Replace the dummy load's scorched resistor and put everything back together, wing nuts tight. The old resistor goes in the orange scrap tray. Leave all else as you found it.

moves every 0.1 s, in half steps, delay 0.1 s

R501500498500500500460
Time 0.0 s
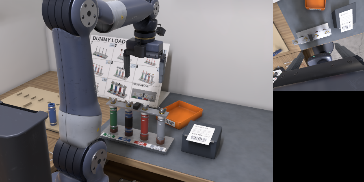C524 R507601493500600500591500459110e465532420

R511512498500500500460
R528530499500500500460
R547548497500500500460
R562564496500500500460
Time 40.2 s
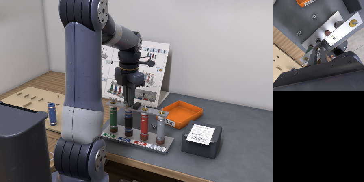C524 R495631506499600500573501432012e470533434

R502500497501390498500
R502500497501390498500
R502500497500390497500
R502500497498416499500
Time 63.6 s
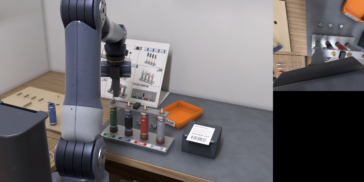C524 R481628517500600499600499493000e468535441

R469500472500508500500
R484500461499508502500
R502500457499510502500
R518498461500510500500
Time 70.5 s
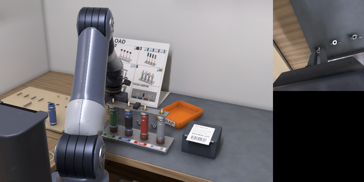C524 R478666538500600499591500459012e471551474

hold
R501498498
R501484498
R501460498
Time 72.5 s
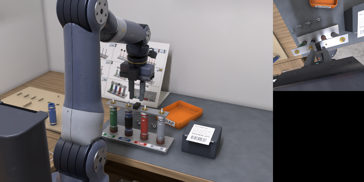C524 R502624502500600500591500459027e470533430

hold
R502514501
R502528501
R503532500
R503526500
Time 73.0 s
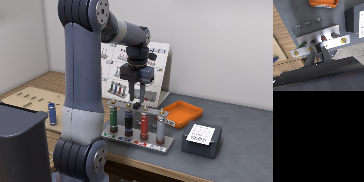C524 R502627503500600500591500459027e470533432

R501514498
hold
hold
R500500500500500500473
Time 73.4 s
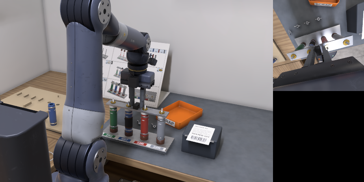C524 R502631503500600500591500459027e471533433

hold
hold
hold
hold
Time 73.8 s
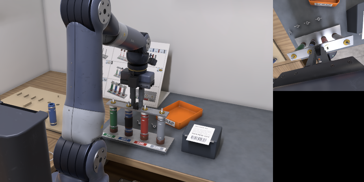C524 R502631503500600500591500459017e471533434

hold
R501488498
R501478498
R500472500
R500470500
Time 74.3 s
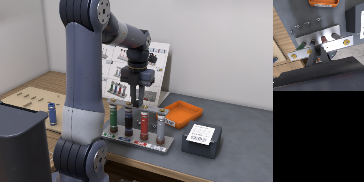C524 R502628503500600500591500459017e471533433

R501470498
R503472500
R521474513
R541474525
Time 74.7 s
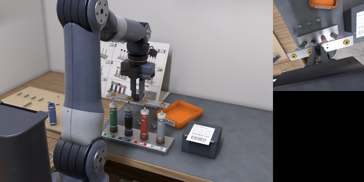C524 R502622503500600500591500459017e470533431

R562484534
R576496539
R581506535
R581510528
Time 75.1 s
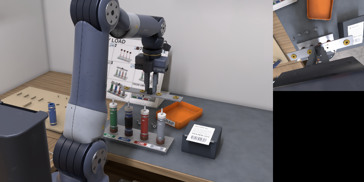C524 R516620511499600499591500459017e476535439

R581512522
R579514518
R575518513
R573520509
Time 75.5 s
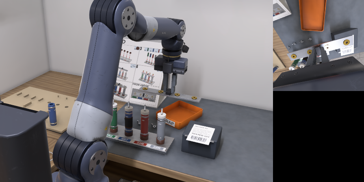C524 R534623516499600499591500459017e485539449

R571520505
R568520503
R563522499
R561524495
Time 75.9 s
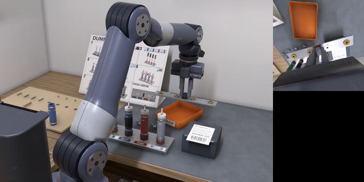C524 R549628517499600500591500459017e495545455

R560524492
R556524492
R552526491
R548528488
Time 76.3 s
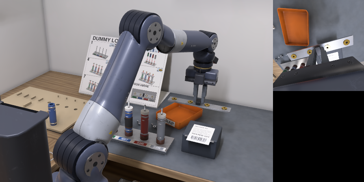C524 R562634516499600500591500459017e503550458

R547528487
R544528488
R539528487
R535528486
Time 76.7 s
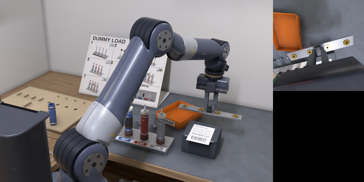C524 R572641513499600500591500459017e510555460

R531530485
R529530487
R526532489
R521532488
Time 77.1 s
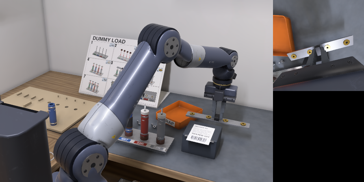C524 R579648511499600500591500459017e516560460

R517532490
R514532491
R510532493
R506530495
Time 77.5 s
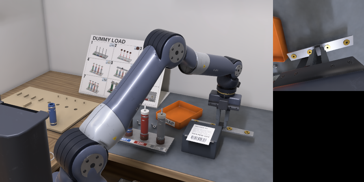C524 R583655509499600500591500459017e520564461

R501530496
R500528497
R500520497
R498514499
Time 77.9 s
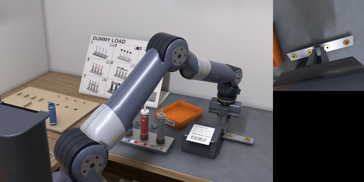C524 R583662508500600500591500459017e522567462

R498508499
hold
hold
R498498499500500500510
R498498499500500500505
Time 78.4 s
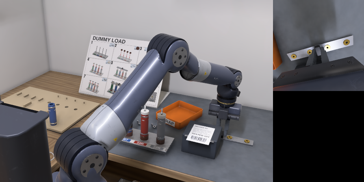C524 R583664508500600500591500459017e522567462

hold
hold
R498486499500500500520
R494462498
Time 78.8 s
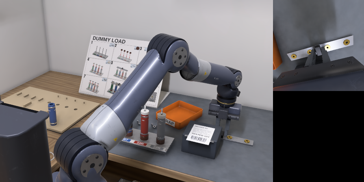C524 R583664508500600500591500459022e522567462

R480438497
R454424498
R431422496
R416430495
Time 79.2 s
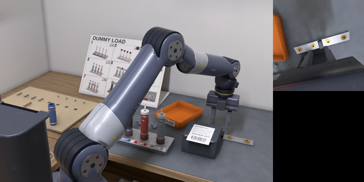C524 R579652508500600500591500459042e517561460

R409440495
R404446496
R402452495
R399456495
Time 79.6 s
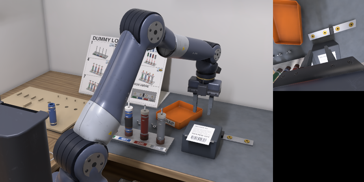C524 R560639508500600500591500459042e502548454

R399460495
R396462496
R396466496
R396470496
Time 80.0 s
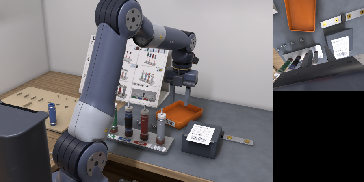C524 R538630507500600500591500459042e487539446

R394474496
R394476496
R395480497
R396488496
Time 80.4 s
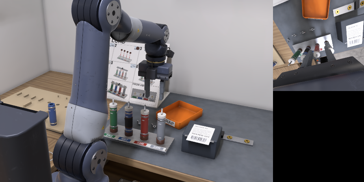C524 R515624507500600500591500459042e475534438

R411500496
R440512498
R467514501
hold
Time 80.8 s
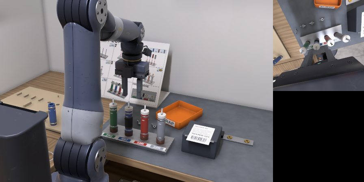C524 R496623506500600500591499459042e469533432

R498500499
hold
hold
R500514500
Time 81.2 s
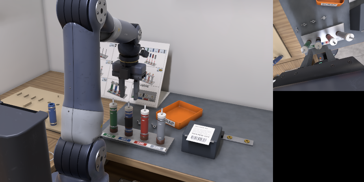C524 R495624506500600500591500459042e469533432

R500530500
R500542500
R501546498
R500538497
